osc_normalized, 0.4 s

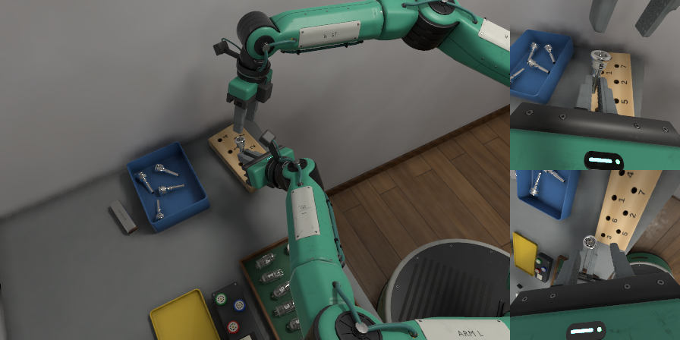R 756 49 199, 8 31 -95, -5 -95 -31, 46. L 741 89 121, 82 -31 -48, -43 -89 -17, 10. Camera 427 544 921, 29 -45 -84, -89 -45 -7

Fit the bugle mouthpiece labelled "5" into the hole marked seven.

[0.008, 0.022, -0.010, 0.000, 0.000, 0.000, 0.17, -0.012, -0.007, -0.002, 0.020, -0.017, -0.015, 1.00]
